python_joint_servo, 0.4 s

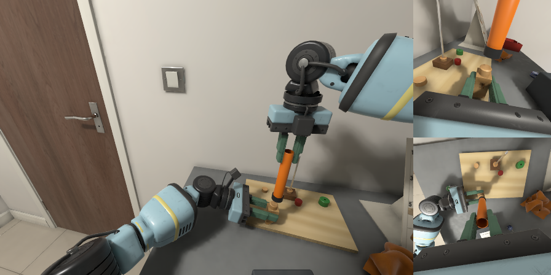R joints 144 31 -95 78 -72 101 -126, 573 -192 240, 0 0 -100, -11 -99 0, 23. L joints 94 -4 -66 43 133 -58 93, 575 -189 51, -19 -96 -20, -98 19 0, 28. Torso joints 354. Base. Camera 223 0 466, 90 0 -45, 0 -100 0
right.servo_j([2.508, 0.538, -1.653, 1.360, -1.258, 1.760, -2.192])
right.gripper.move(0.023)
left.servo_j([1.643, -0.071, -1.157, 0.754, 2.316, -1.019, 1.617])
left.gripper.move(0.028)
torso.move(0.354)
base.move(0.000, 0.000, 0.000)

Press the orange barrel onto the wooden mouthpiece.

right.servo_j([2.478, 0.534, -1.660, 1.364, -1.277, 1.732, -2.190])
right.gripper.move(0.000)
left.servo_j([1.642, -0.072, -1.161, 0.750, 2.313, -1.021, 1.617])
left.gripper.move(0.000)
